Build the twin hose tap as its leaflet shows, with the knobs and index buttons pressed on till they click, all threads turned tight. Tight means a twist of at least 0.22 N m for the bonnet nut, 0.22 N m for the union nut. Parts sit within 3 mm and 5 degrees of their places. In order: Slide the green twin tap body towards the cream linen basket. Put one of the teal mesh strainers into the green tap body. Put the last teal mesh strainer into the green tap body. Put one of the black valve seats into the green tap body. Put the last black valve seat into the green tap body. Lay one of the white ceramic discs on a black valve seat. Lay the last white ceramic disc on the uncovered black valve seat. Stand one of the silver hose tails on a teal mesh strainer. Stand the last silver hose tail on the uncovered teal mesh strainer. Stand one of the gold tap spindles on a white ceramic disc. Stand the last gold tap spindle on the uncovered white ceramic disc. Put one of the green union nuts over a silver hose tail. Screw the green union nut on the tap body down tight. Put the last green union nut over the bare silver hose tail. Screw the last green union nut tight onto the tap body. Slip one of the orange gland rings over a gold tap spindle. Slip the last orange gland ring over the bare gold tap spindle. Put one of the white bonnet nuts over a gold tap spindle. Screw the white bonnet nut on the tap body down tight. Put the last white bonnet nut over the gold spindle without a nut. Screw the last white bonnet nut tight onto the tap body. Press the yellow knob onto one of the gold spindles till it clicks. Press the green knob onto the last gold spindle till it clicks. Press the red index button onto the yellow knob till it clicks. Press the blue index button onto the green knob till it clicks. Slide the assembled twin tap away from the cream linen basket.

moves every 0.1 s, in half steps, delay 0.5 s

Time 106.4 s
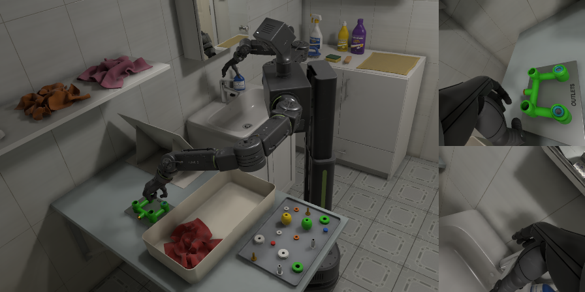C533 R497699745500600500410500543081t513490603i518589604m503590605r489590602l476588586e592667727 L414721517500600500600500506015t514480591i514441592m505463562r492466556l482467550e507662494

B449490557
B443489564
B441488566
B443487565
B448489559
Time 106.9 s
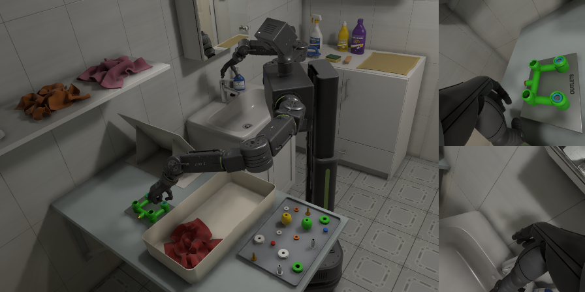C533 R495700743501600500408501539081t513490603i518589604m503590605r489590602l476588586e593667728 L422722512501600500599499510015t514480591i514441592m505463562r492466556l482467550e518662492

B457491548
B470494534
B484497518
hold
hold
